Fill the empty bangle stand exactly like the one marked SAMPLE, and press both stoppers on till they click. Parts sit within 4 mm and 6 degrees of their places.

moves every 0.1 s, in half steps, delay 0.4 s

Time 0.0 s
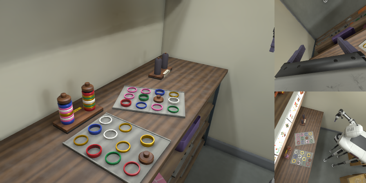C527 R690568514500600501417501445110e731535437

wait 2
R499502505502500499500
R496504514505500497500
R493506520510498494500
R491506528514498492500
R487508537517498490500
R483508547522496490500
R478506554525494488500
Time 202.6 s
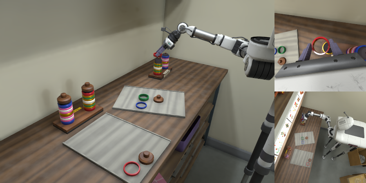C527 R538599584436576510515500599059e653574535

R500500500
R500502500
R500518500
R500536500
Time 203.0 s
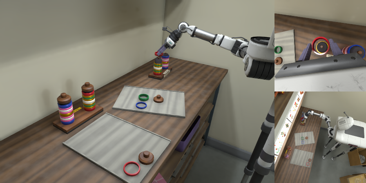C527 R539599587436576510515500599059e652574535

R500548500
R500550500
R500540500
R500528500
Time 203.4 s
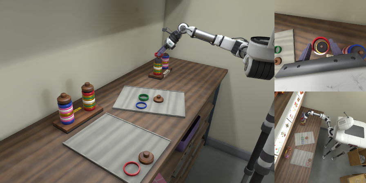C527 R539603587436576510515500599059e653576534

R500516500
hold
hold
hold
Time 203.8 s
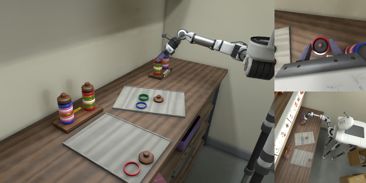C527 R539611587436576510515500599059e653580534

R500498500500500500510
hold
R500500500
hold
R500488500
R500464500
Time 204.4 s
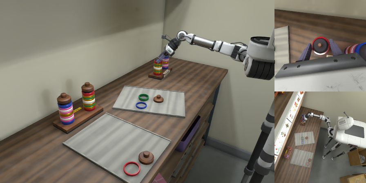C527 R539612587436576510515500599061e653580534

R498448484500498500500
R496446455500494500500
R494466427500488500500
R493498409500484500500
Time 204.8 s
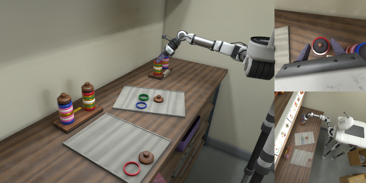C527 R539610587436576510515500599069e653579534

R491524398498484501500
R492534396498484501500
R492534396499484498500
R492534396499484498500
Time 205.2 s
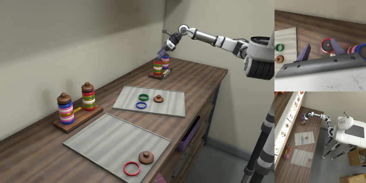C527 R538601578436576508511499599069e655575534

R492534396498482501500
R492536396498482501500
R493536398500484500500
R492534396500484500500e496526495
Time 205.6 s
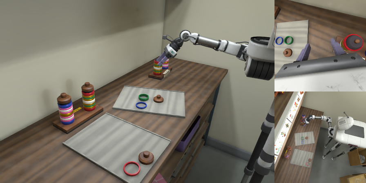C527 R537607556436577500499500600069e660579532

R492534396498484501500
R493534398498484501500
R494534400500484500500
R495532401500484500500
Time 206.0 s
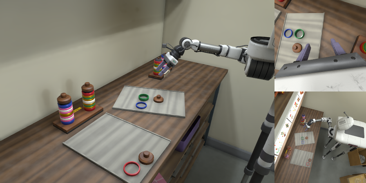C527 R535615534436577492487499599069e662584530

R493528415500486500500
R495520438499490498500
R499512464499494498500
hold
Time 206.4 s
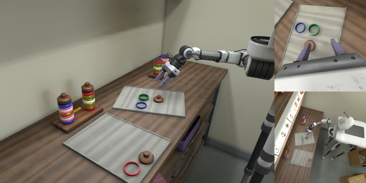C527 R534622512437576485476500597069e660589530

R499500498
hold
hold
R499518503500500500471
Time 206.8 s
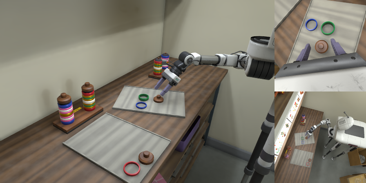C527 R533627498439577480468500595069e656591530

R497534503
R496536501
R499528498
R502516499
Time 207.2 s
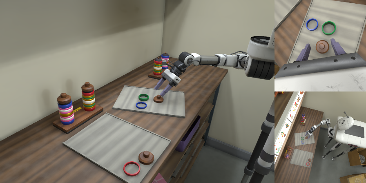C527 R533627498439577480468500595069e656592530

hold
hold
hold
hold
